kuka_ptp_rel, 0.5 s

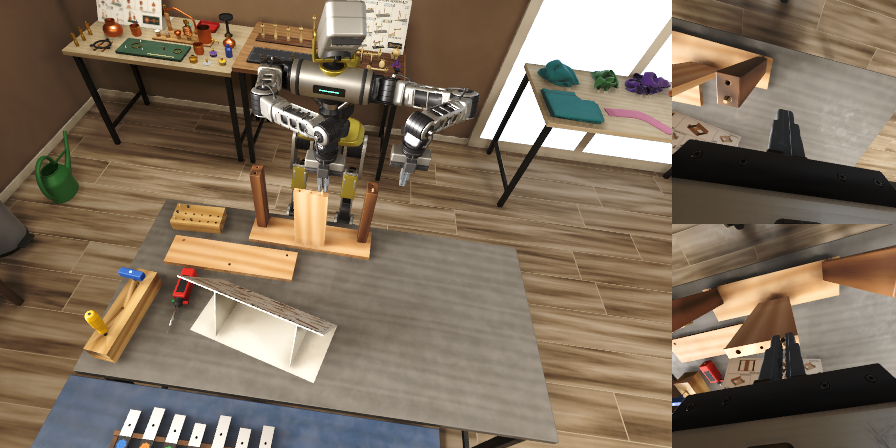R joints 104 -7 -86 47 98 -101 54, 509 53 1082, 0 0 -100, -3 100 0, 6. L joints 120 53 -103 90 108 -101 39, 458 293 1110, 0 0 -100, -4 100 0, 0. Torso joints 406. Base. Camera 1321 153 1921, -63 -4 -78, -15 99 8

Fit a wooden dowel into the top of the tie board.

R: PTP_REL {A1 -0.03, A2 0.13, A3 0.13, A4 0.28, A5 0.18, A6 -0.20, A7 0.15}
R: GRIP(21.1)
L: PTP_REL {A1 0.16, A2 0.22, A3 0.04, A4 0.45, A5 0.02, A6 -0.02, A7 0.24}
